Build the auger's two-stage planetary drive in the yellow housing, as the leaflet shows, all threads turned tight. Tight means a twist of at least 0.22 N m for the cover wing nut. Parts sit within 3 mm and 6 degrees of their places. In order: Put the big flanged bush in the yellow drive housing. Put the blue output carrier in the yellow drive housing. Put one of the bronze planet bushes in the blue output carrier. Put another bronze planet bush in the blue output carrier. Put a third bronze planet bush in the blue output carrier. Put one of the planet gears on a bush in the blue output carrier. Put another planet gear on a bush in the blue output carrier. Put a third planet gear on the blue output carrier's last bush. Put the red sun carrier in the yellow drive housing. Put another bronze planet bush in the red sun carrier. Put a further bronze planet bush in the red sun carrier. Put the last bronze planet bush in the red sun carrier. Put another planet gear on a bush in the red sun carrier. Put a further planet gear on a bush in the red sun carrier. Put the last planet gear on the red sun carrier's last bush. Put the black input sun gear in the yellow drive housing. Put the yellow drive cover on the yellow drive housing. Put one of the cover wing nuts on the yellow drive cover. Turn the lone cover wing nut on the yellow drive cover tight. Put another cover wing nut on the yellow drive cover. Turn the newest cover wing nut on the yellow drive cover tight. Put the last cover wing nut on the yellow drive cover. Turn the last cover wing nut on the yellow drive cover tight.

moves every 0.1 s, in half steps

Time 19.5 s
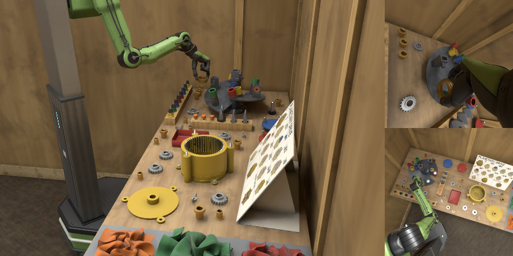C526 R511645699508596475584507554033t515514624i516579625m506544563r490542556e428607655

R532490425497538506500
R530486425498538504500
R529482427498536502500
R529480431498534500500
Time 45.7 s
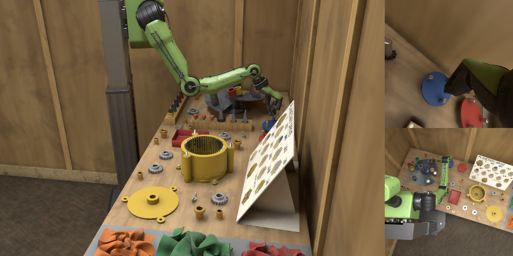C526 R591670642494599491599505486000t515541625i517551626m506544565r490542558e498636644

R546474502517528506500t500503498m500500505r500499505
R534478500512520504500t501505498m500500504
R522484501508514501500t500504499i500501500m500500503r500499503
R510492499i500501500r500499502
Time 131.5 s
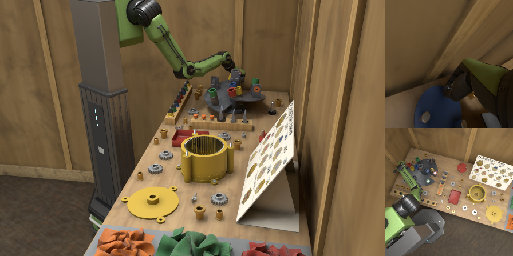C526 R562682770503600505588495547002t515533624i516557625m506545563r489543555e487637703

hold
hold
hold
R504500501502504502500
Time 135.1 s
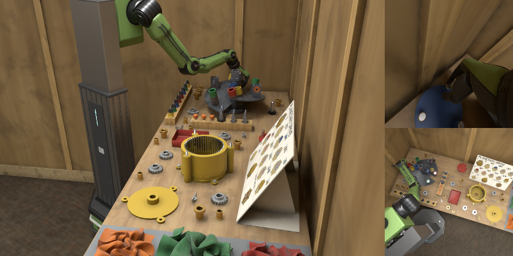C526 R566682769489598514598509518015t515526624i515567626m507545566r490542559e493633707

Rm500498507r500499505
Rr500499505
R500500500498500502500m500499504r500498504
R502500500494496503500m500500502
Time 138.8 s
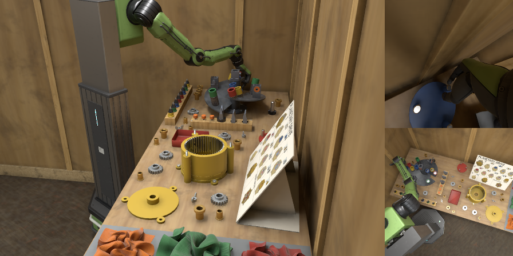C526 R566682770479597489590524536012t515527624i515566625m507543574r490540566e500624717

Rt500504500i500495500
Rt500503500i500495500
Rt500503500i501495500
Rt500503500i501495500
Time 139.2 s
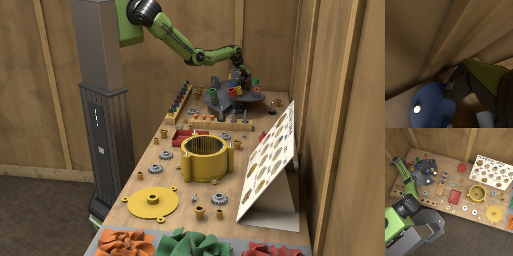C526 R566682770479597489590524536006t515531624i516560625m507543574r490540566e500624717

Rt500503500i501495500
Rt500499500i500498500
Rt501515495i502485494m500500499r500500498
Rt504531486i506470484m500500497r500500497
Rt506541478i509462475
Ri508463476m500500497r500500497
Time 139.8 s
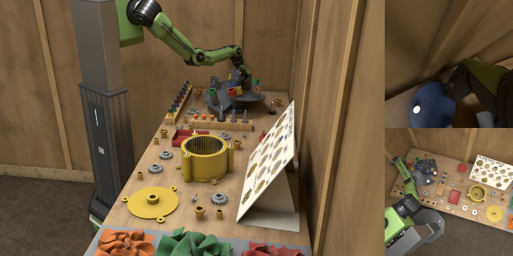C526 R567682769479597489590524536001t515533624i516556625m507543571r490540564e500624717

Rm500500497r500500497
Rt506540478m500500497
Rm500500497r500501497
hold
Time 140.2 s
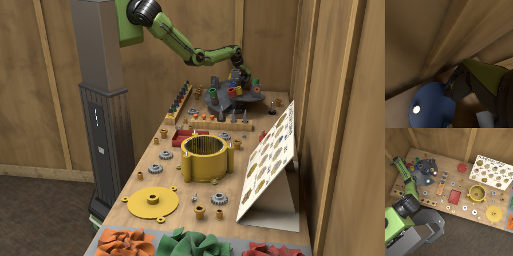C526 R566682769479597489590524536001t515534624i516556625m507543568r490540560e500624717

Rm500500497r500501497
hold
R500498500m500500497r500501498
R500498498501498496500
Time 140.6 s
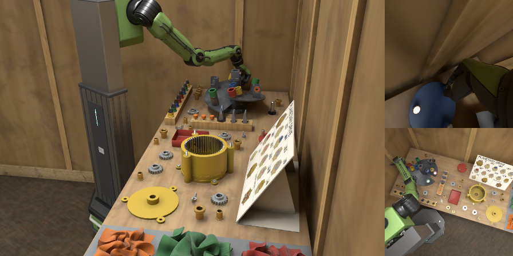C526 R566682769479597489590524536001t515534624i516556625m507543565r490542557e500624717

R498496498503496492500
R496494499503494490500m500501499r500501499
R492492501505492491500
R490490501505492489500
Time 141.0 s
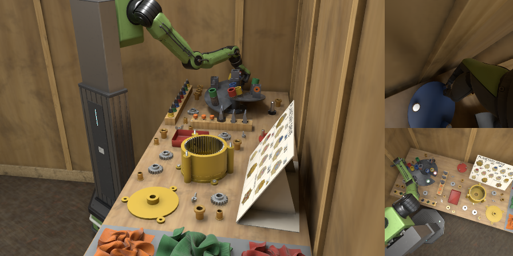C526 R566681769486599491590517540001t516534623i516556625m507544563r489543556e497628713

R488490500505492489500
R488492500505492489500
R488492500505494489500
R488492500505494491500
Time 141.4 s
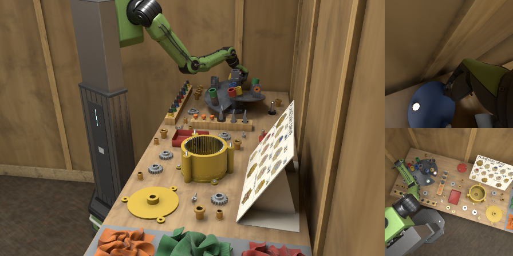C526 R565680769495600495589507546001t516534623i516557625m507544563r489543556e493632708

R488492500505494489500
R488492500507494489500
R488492498507494489500
R488494498507494489500
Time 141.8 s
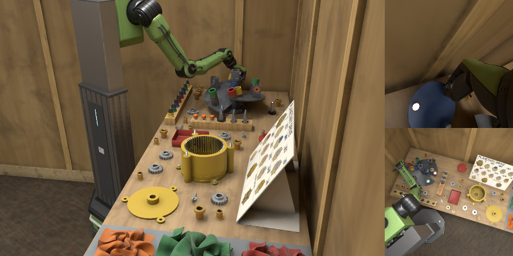C526 R563678769503600500587497549001t516534623i516557625m507544563r489543556e489636704

R488494498507494489500
R486494496507494489500
R486494496507494489500
R486494496507494491500
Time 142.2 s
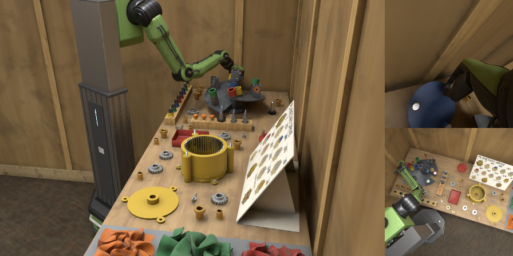C526 R561677768512599506584487553001t516534623i516557625m507544563r489543556e485639698

R488494496507496491500
R488492496507494489500
R486490496507494489500
R486490498507494489500
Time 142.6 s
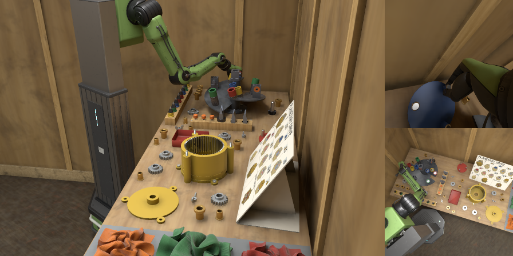C526 R559676767519597512580477555001t516534623i516556625m507544563r489543556e481642693

R486488498509496489500
R488486498509496489500
R486484496509496489500
R488476498507496489500
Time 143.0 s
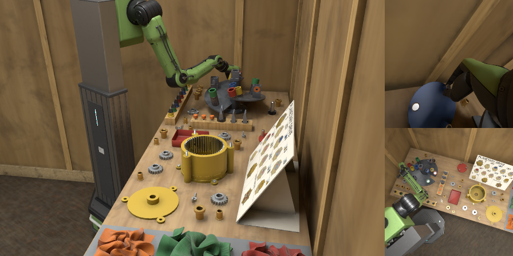C526 R557674767526595519576467556001t516534623i516556625m507544563r489543556e478643688

R488466502507496491500
R491456505507496491500
R493454507507496489500
R493454505509496489500
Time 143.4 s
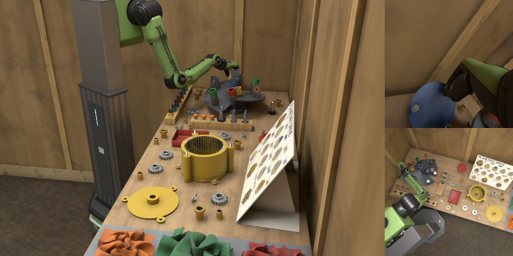C526 R557667768533591525572459556002t516533624i516556624m507544563r489543556e476644685

R492460503509496491500
R494466503507496491500
R494474501505496493500
R496482501
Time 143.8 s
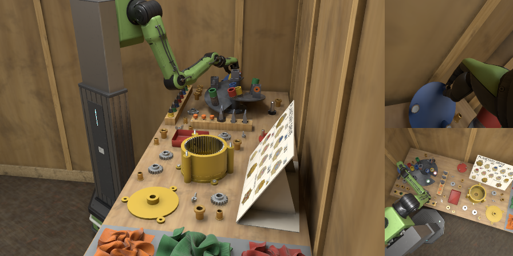C526 R556661768538587531567450555002t516533624i516556624m507544563r489543556e476644683

hold
hold
hold
hold
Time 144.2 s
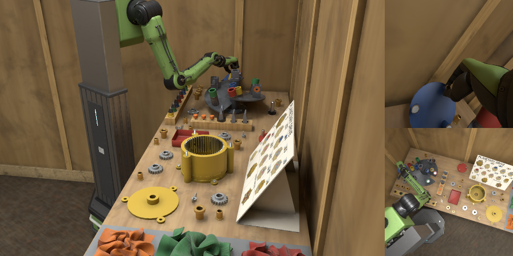C526 R556660768539587531567450555002t516533624i517556624m507544563r489543556e476644683

hold
hold
R492494501
hold
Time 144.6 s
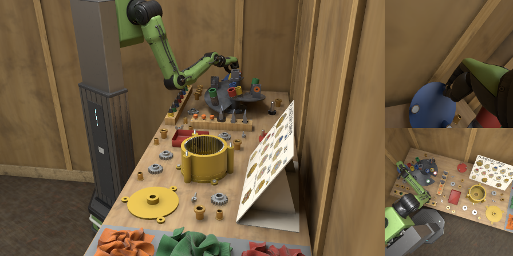C526 R556660768539587531567450555002t515533624i517556624m507544563r489543556e476644683

hold
R494492501
hold
hold
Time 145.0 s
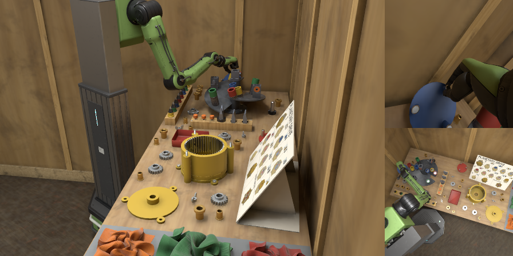C526 R556660768539587531567450555002t515533624i517556624m507544563r489543556e476644683

R498506500497502506500t506541477i508465478
R500518500493504509500
R498528500490504513500
R498528500490504513500
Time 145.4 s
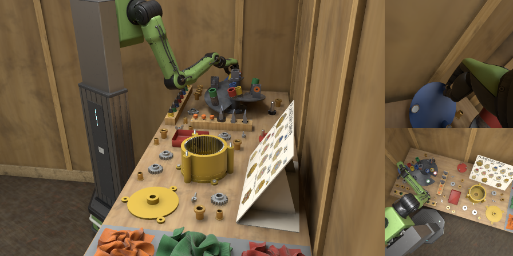C526 R556665768535590527571456556002t515534624i516556624m507544563r489543556e476644685

R496528498493504511500
R496520498493502509500
R496508498
hold
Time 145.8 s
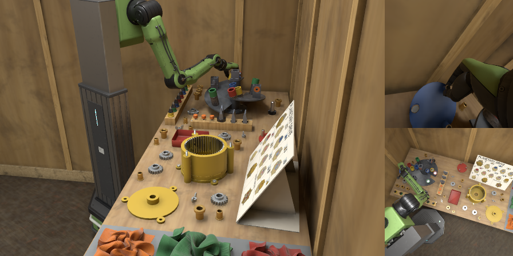C526 R556670767530593522574463556002t515534624i516556624m507544563r489543556e477644687

hold
R496494501
hold
hold
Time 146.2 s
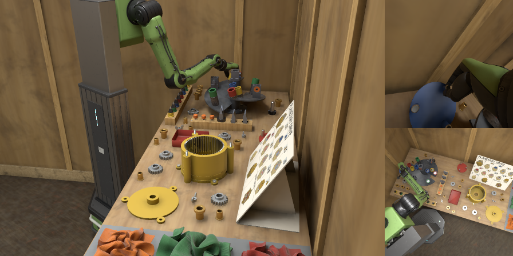C526 R556670767530593522574463556002t515534624i516556624m507544563r489543556e477644687

hold
R498504500498502504500
R500516500495502507500
R504516502493504511500
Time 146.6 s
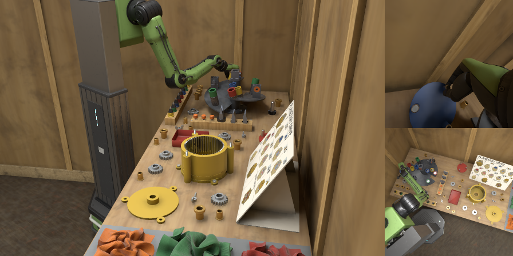C526 R557673767527594520576466556001t515534624i516556624m507544563r489543556e477643688

R507510505490506513500
R509506505490506515500
R509506505490506513500
R508504503490506513500
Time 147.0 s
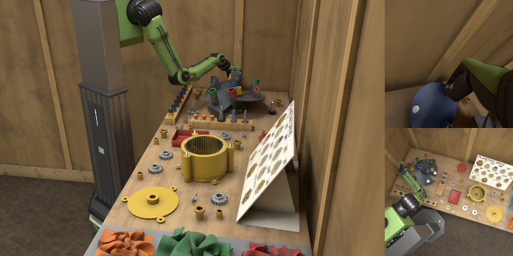C526 R559676768519597512581477554001t515534624i516556624m507544563r489543556e481642693

R508504503490506513500
R509504505490506513500
R509504505490506515500
R509504505490506515500
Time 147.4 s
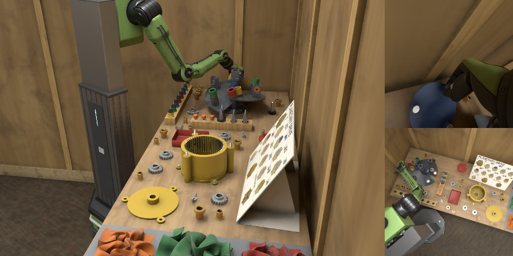C526 R561677769510599505585489552001t515534624i516556624m507544563r489543556e485639699

R509504505490506513500
R510506503492506513500
R508506503492506513500
R508504503492506515500
